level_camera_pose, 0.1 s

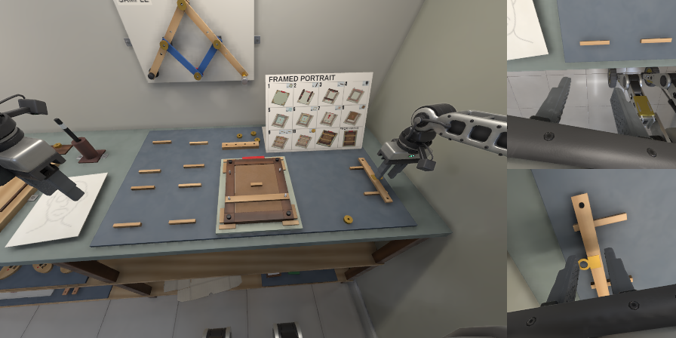R 426 451 382, 0 100 0, -100 0 -7, 34. L -377 295 208, 0 100 1, 98 0 -20, 52. Base. Head -3 48. Camera 525, 0 74 67, 100 0 0
R607613346500600500400500493034 L406574302500600501598500480052 B500500500 E500500

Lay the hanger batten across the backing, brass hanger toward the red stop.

R607615346500600500400500493034
